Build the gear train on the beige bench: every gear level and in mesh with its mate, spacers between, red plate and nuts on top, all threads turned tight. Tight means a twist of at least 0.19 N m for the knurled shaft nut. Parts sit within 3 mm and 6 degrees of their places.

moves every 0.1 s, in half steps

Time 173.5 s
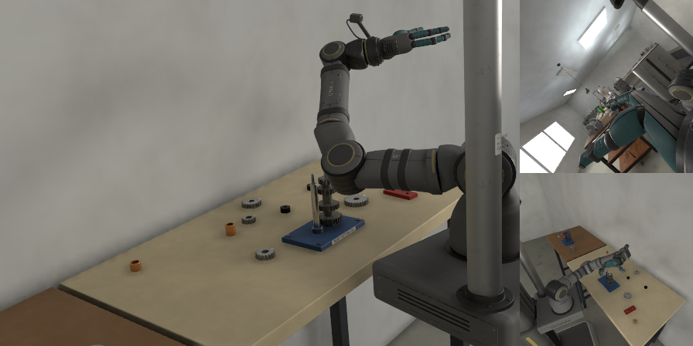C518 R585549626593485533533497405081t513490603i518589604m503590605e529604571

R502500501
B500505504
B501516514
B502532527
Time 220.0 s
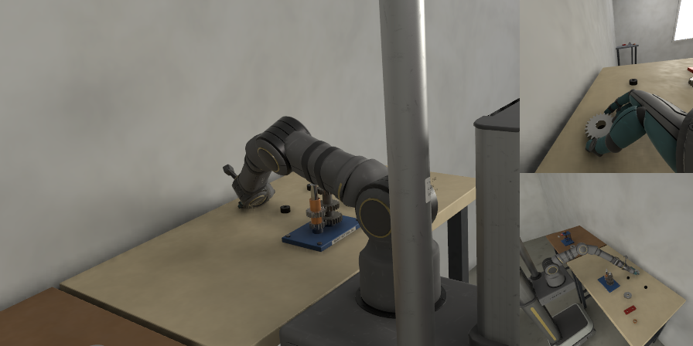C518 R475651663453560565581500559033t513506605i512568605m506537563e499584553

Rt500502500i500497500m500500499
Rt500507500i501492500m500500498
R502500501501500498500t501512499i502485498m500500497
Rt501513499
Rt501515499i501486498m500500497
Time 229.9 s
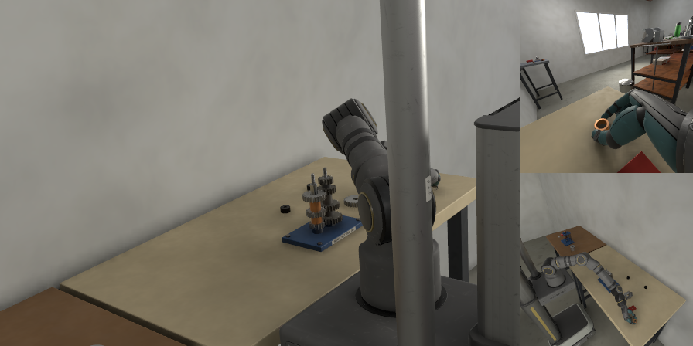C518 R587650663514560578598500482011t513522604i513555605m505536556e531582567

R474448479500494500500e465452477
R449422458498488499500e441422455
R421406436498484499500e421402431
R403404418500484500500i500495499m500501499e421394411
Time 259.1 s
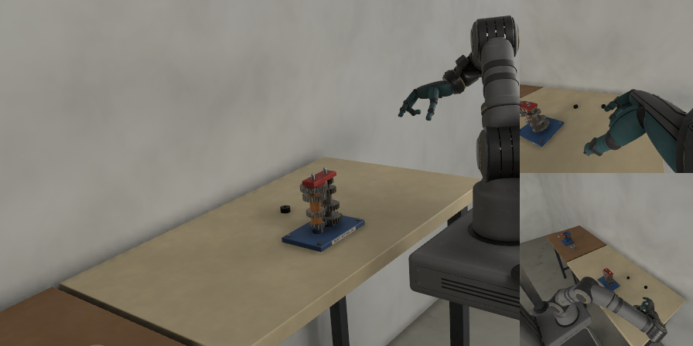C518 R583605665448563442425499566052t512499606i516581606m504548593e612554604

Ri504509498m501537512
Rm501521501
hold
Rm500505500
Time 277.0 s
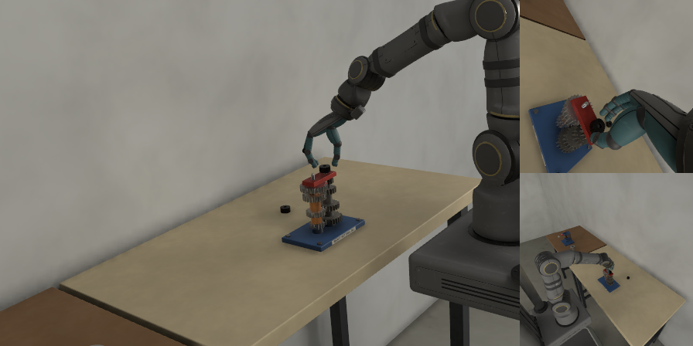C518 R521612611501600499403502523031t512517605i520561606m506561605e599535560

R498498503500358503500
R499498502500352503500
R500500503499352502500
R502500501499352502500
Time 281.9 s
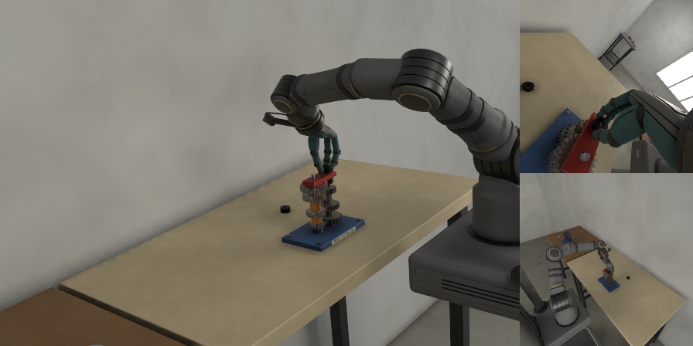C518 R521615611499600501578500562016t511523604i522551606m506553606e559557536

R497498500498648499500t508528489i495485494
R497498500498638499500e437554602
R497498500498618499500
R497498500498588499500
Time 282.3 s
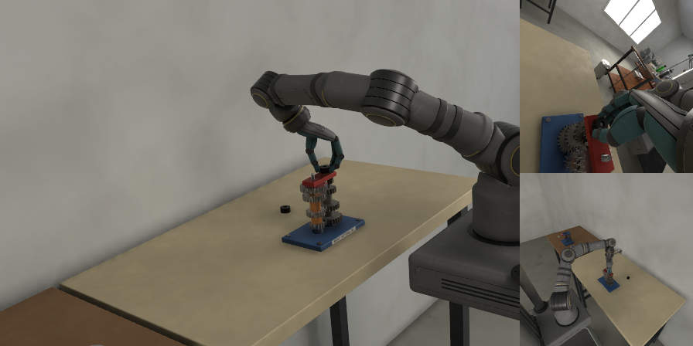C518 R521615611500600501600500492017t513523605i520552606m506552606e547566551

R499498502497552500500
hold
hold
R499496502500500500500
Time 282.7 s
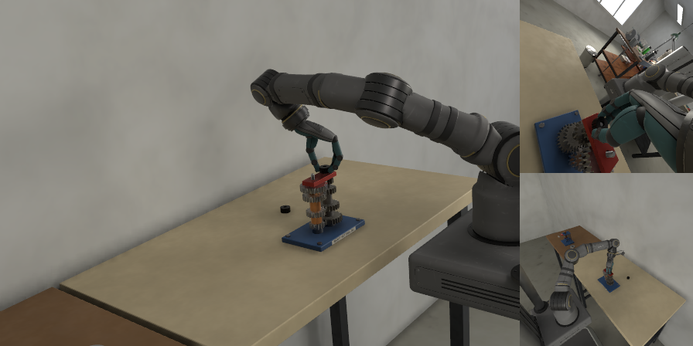C518 R521615611500600500597500476017t514523605i520553606m506552605e546568556

hold
Rt504523492i498487495m499490495
Rt502509498i499495499m500496499
R499496502500494500500t500499500i500501500m500501500
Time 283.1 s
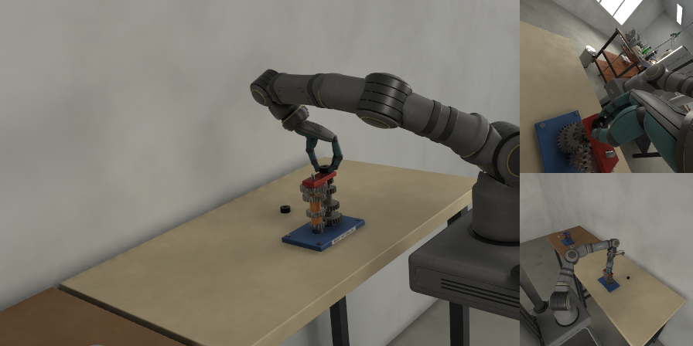C518 R521615611500600501597500476018t514523605i520553606m505552606e546568556

R499494502500478500500t500499500i500501500
R499492502500456500500t500498500i500502500m500502500
R499488502499422502500t500498500i500502500m500502500
R499484502500390500500t500495499i499505499m500505499e544450425
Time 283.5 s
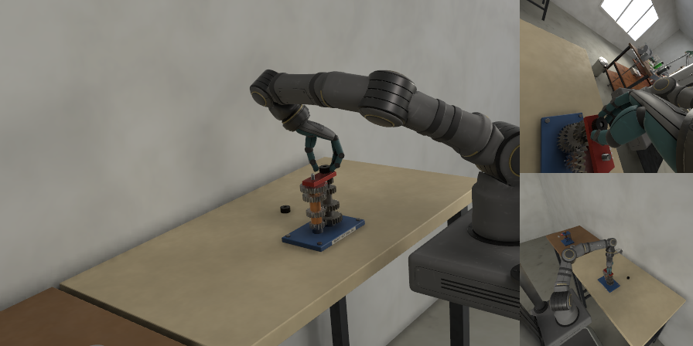C518 R520615611499600501600501503023t513520605i520556606m505556606e547567552

R500482500500366500500t500495500i500507499m500507499e567434413
R502482501501354498500t500498500i500505499e589422416
R502486501501350498500t499500500i501502500m500503500e608416432
R502492501501350498500e624412458
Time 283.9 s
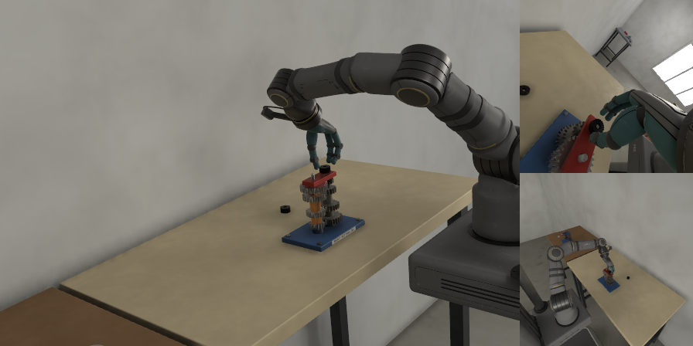C518 R520612612499600500568501573032t513517605i520562605m505562605e559555538

R499496502501352498500i500499500m500499500e636410489
R499498502501352498500
R497500500500354500500
R498504499500356500500
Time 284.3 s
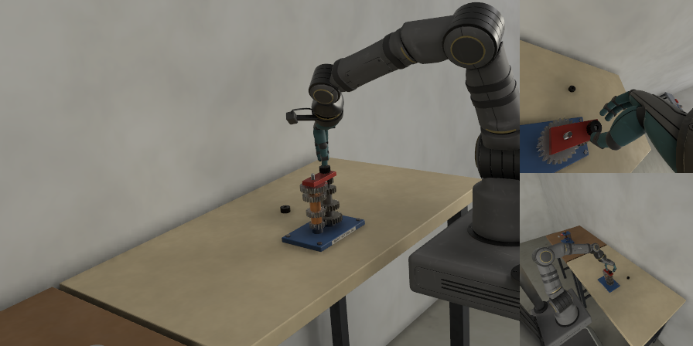C518 R520611612499600500492500600031t513517604i520561605m505561605e582541539

R498508499500368500500
R498508499500380500500
R499504502500392500500
R500500503500398500500
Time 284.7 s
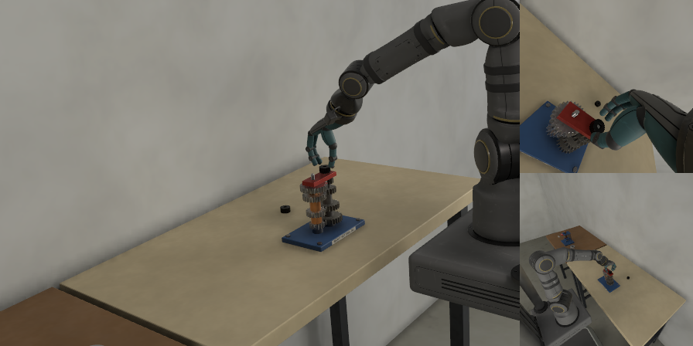C518 R520612611500600498431501573031t513517604i520561605m505561605e598535550

R501500506501400498500
R499500504503400500500
R499498504502388501500
R498498503500376503500
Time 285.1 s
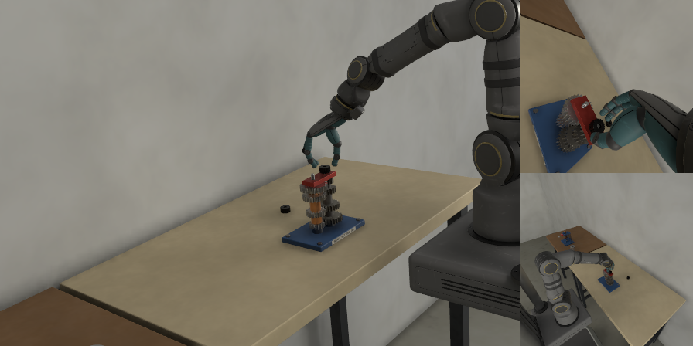C518 R521612611502600499403502523031t513517604i520561605m505561605e600535558

R499498502500362503500
R498498503500356503500
R499498502500352503500
R500498503499352502500
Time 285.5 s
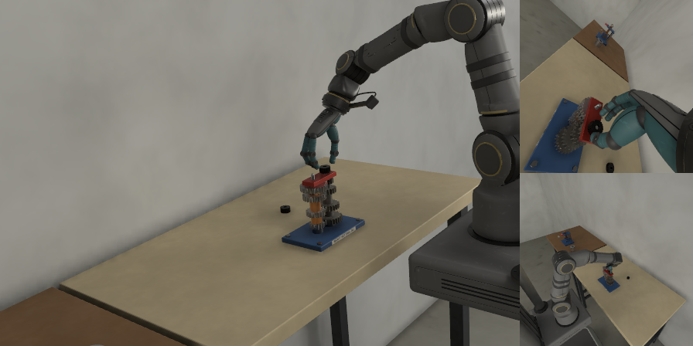C518 R520612611501600501416501446031t513517604i520561605m505561605e593537573

R502502501499352502500
R503508502497352500500
R502512501498352499500
R502514501498354499500
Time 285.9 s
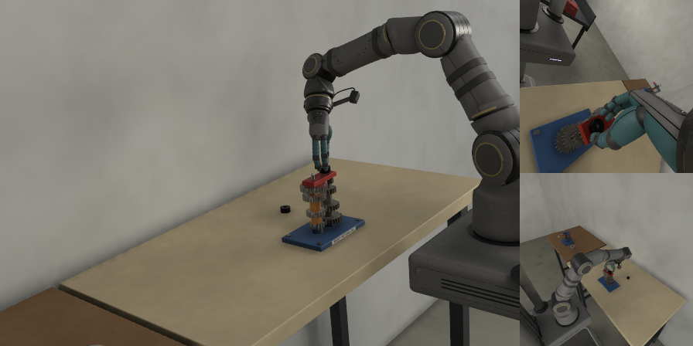C518 R520613611500600500483501401031t513517604i520561605m505561605e582546588

R502512501500370500500
R502510501500394500500
R502506501500430500500
R500502500500462500500
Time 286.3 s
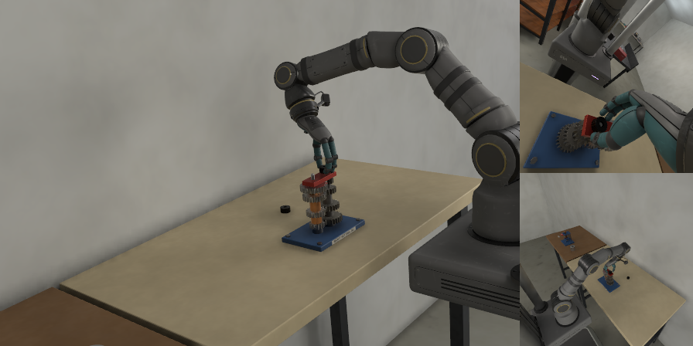C518 R520615611500600500539500408031t513517604i520561605m505561605e573554593

hold
hold
hold
R502500501500502500500t500502500i500499500m500499500
Rt500505500i500495500m500496500
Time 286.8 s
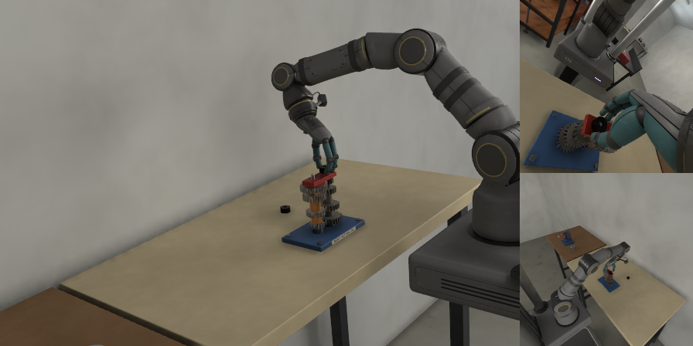C518 R520615611500600500543500410030t513518604i520560605m505560605e572555593

R502500501500504500500m500496500
Rt500504500i500495500m500495500
R502498501500504500500t500502500i500495500m500495500
R502498501500506500500t500499500i500495500m500496500
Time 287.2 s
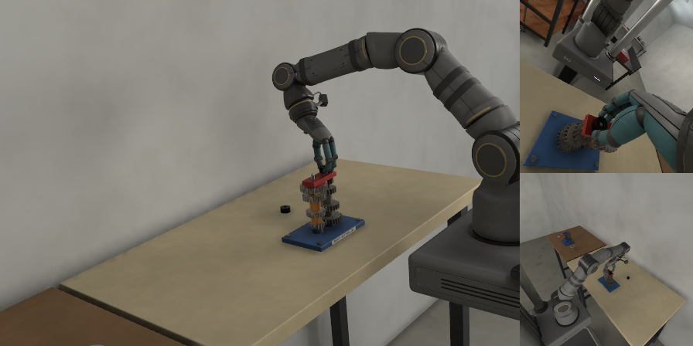C518 R520615611500600500541500409021t513521605i520555606m505555605e572555593

R502500501500522500500i500499500m500495500
R502500501500544500500t501510498i499496499m500497499
R500500500500582500500t502520494i499491497m500492496
R500498500500614500500t502524492i498489496m500491495
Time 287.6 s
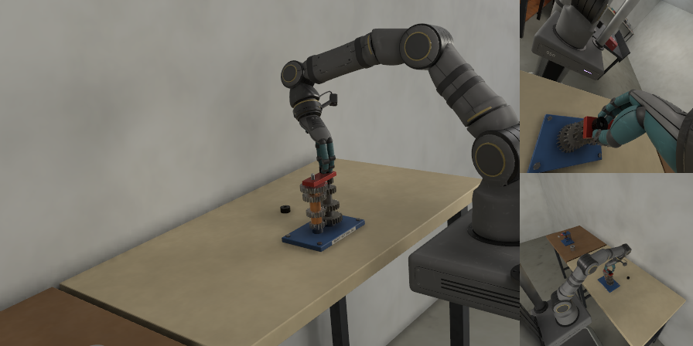C518 R520615611500600501514501401018t512523604i520553605m505553605e575552593

R500498500499638502500m499490495
R500498500499648502500t503523492i498488496m499489496
R500498500499650502500t504526491i498487496m499488495
R499498502500652500500t504526490
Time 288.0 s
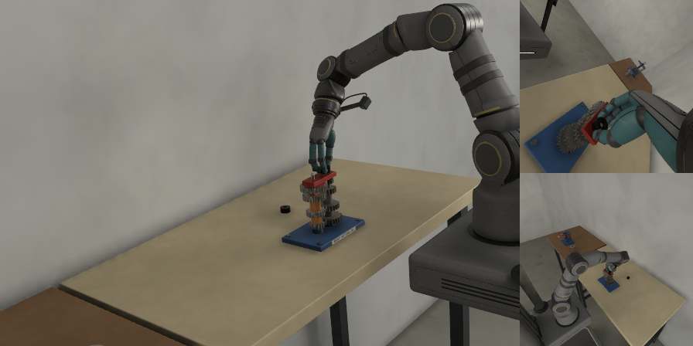C518 R520615611500600500437500422017t511523604i520552605m505552605e586543585

R499498502500652500500
R499498502500650500500t505527489
R502500501500646500500
R502500501500642500500
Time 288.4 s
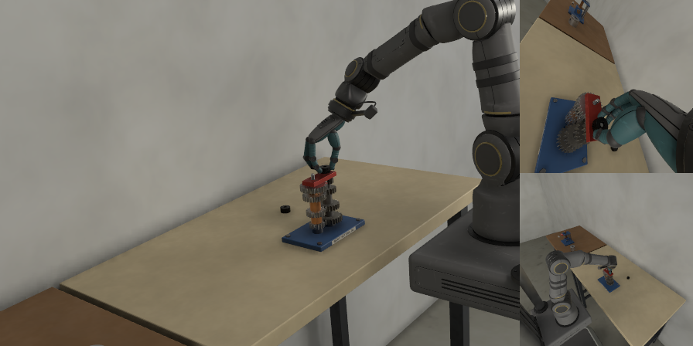C518 R520615611501600500400501495016t511524604i520552605m505553605e595536568

R502500501500628500500
R500498500500614503500e515496434
R499498502500602503500t505525490i498486494m500487494
R499498502502600501500e473506434
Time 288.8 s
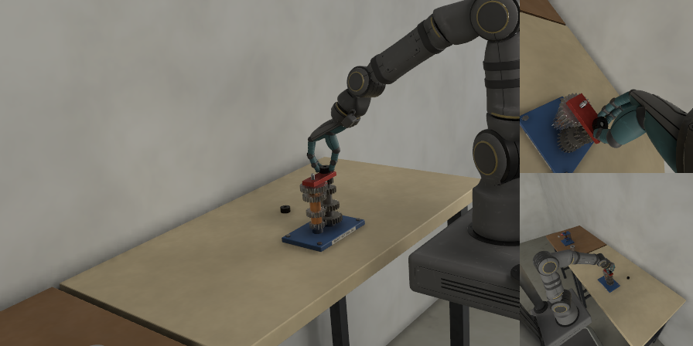C518 R521615611500600499418501557016t512525604i521553605m505554605e599535556

R497498500500600500500
R497498500501604498500e433522418
R499496502501616498500
R499498502501630498500
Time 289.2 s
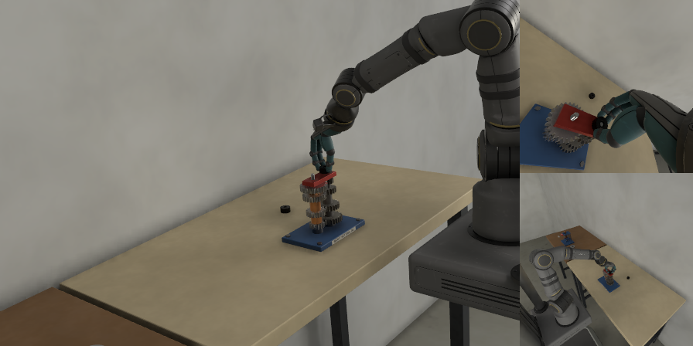C518 R521615611499600499465501594016t512524604i521553605m505554605e591537543

R499498502501642498500
R499500502501650498500
R500500500500652500500
R500500500500652500500
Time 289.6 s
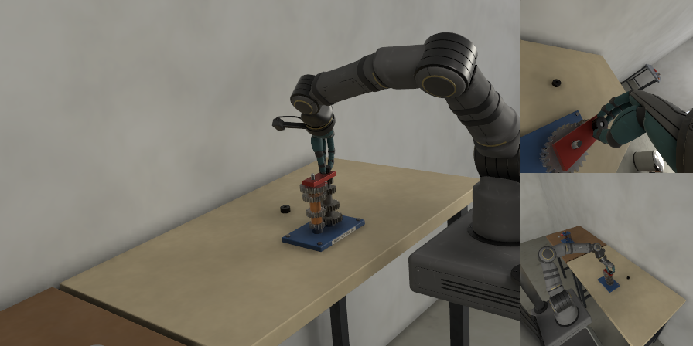C518 R521615611499600500546500589016t512524604i521553605m505553605e568551532

R500500500498650499500
R500500500498648499500e399572583
R500498500498632499500
R502498501500610500500
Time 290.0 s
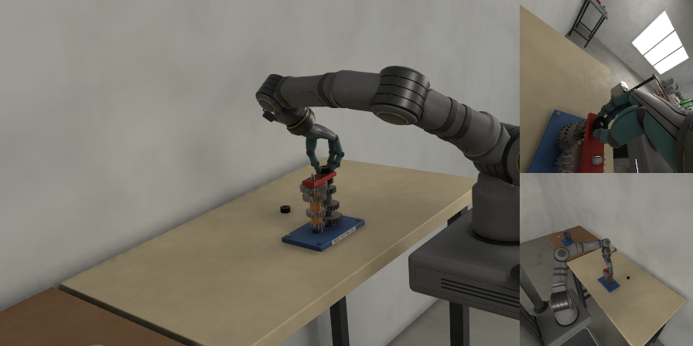C518 R521615611500600501596500529016t512524604i521552605m505553605e551564542

R502498501500574500500
hold
hold
Rt506526490
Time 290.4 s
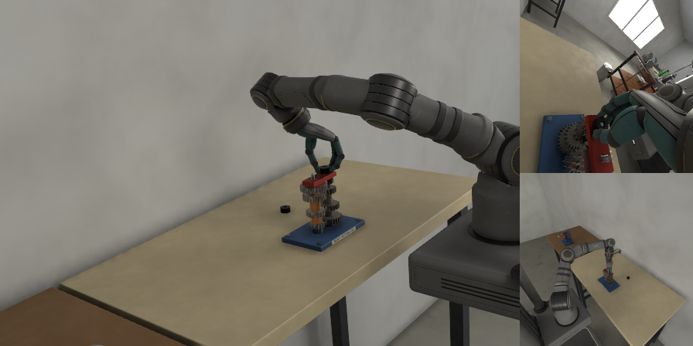C518 R521616611500600501600500504016t512524604i521552605m505553605e547568549

hold
hold
Rt504516495i498492497m500493497
R502496501499494502500t500503500i500499500m500499500
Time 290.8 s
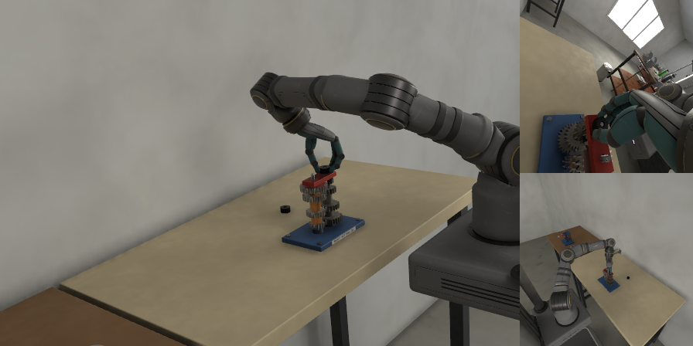C518 R521616611500600501600500504017t512523604i521552605m505553604e547568549

R502494501499478502500t500499500i500501500m500501500
R499492502499454502500t500499500i500502500m500502500
R499488502500414500500t500499499i500502500m500502500e544458443
R499482502500380500500t500498500i500503500m500503500
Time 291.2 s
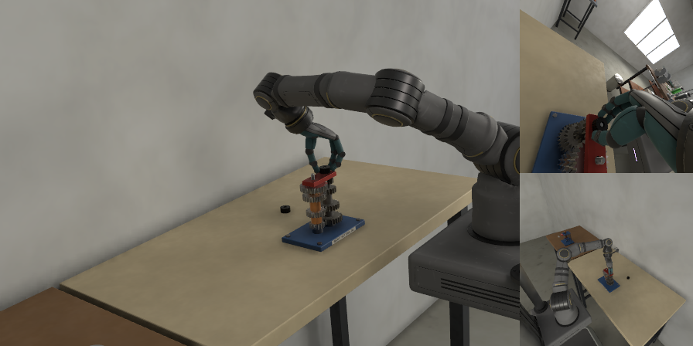C518 R521615612499600500595501532022t512521604i521555605m505556605e549565545

R500480500500356500500t500496500i500506500m500506500
R500482500500346500500i499505500
R502488501501342498500t500498500e638402466
R500492503501340498500
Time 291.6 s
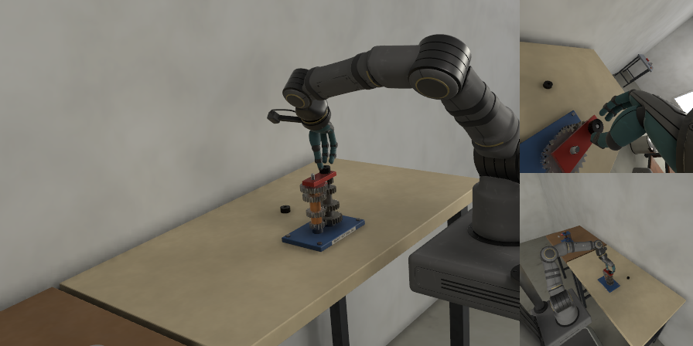C518 R521612611499600500538500592030t512518604i521560605m505561605e566552534

R499496502502340501500i499501500
R497500500500344500500
R498506499500358500500
R498510499500376500500
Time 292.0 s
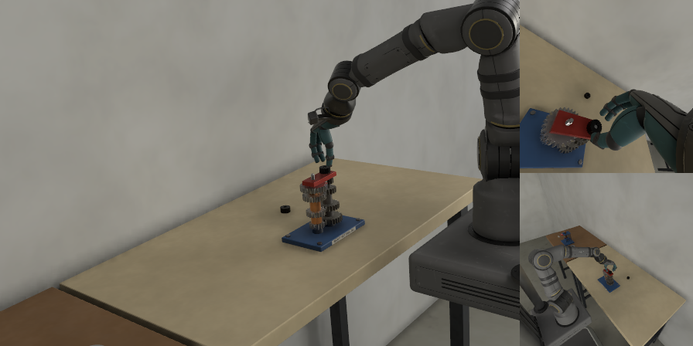C518 R521611611500600499455501590031t512517604i520561605m505561605e591537543

R498508499500388500500
R499504502502396501500
R499500504502398501500
R501500506503396500500
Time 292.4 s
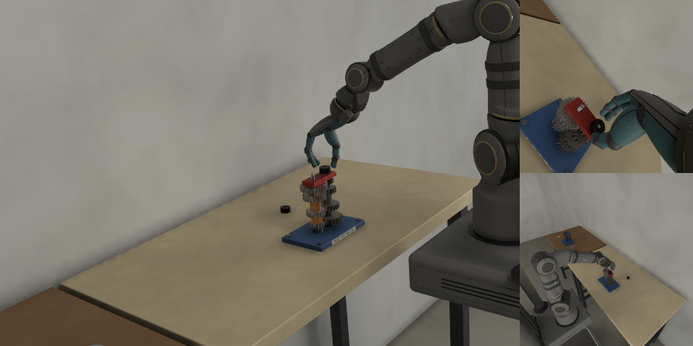C518 R520612611500600499413501550031t512517604i520561605m505561605e600535554

R499498504502382501500
R499498504502364501500
R498496503500350503500
R498498503500342503500
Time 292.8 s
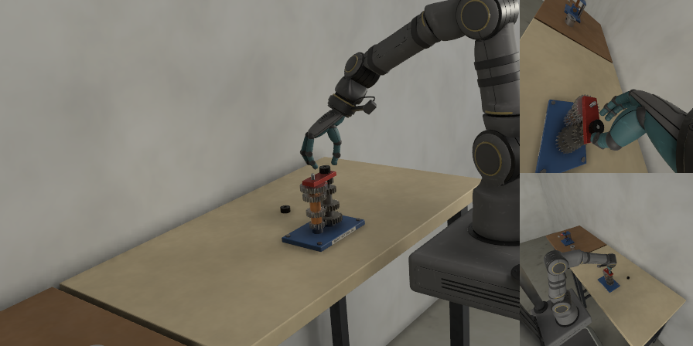C518 R520612611501600500403501478031t512517604i520561605m505561605e596535566

R500498503499342502500
R502500501499342502500
R502504501499342502500
R503508500499342502500
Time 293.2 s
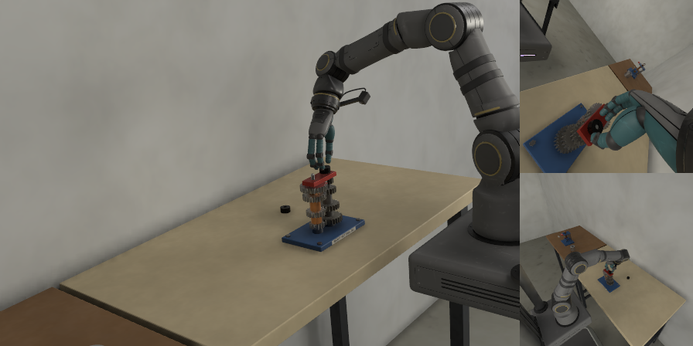C518 R520613611500600501456501410031t512517604i520561605m505561605e586542584

R503512502500342500500
R503514502498346499500
R502512501500366497500
R500510500500392497500
